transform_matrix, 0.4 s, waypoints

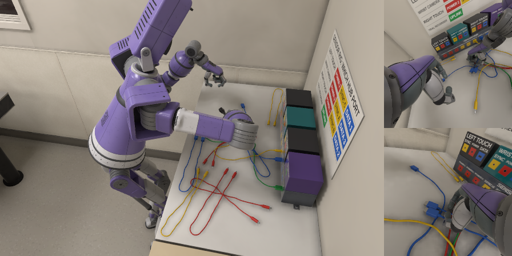R 484 -47 5, -2 25 -97, 100 8 0, 3, tips 17 34 107, 18 60 108, 6 43 74, -10 40 66. L 421 153 169, -2 -17 -98, -89 45 -6, 14, tips 17 -26 107, 17 -68 108, 6 -43 74, -10 -40 66. Base. Camera -40 -968 1041, 20 69 -69, 95 -31 -3
right matrix: -0.081 0.996 -0.023 0.484 0.963 0.084 0.255 -0.047 0.256 -0.001 -0.967 0.005; gripper: 0.003; thumb: 0.017 0.034 0.107; index: 0.018 0.060 0.108; middle: 0.006 0.043 0.074; ring: -0.010 0.040 0.066
left matrix: -0.454 -0.891 -0.016 0.421 -0.877 0.450 -0.172 0.153 0.160 -0.064 -0.985 0.169; gripper: 0.014; thumb: 0.017 -0.026 0.107; index: 0.017 -0.068 0.108; middle: 0.006 -0.043 0.074; ring: -0.010 -0.040 0.066
base: 0.000 0.000 0.000

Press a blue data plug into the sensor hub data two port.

right matrix: -0.081 0.996 -0.022 0.484 0.963 0.084 0.256 -0.046 0.257 0.000 -0.966 -0.005; thumb: 0.017 0.034 0.106; index: 0.018 0.061 0.107
left matrix: -0.454 -0.891 -0.015 0.421 -0.876 0.450 -0.172 0.153 0.161 -0.065 -0.985 0.169; thumb: 0.017 -0.026 0.106; middle: 0.006 -0.044 0.074; ring: -0.010 -0.040 0.065
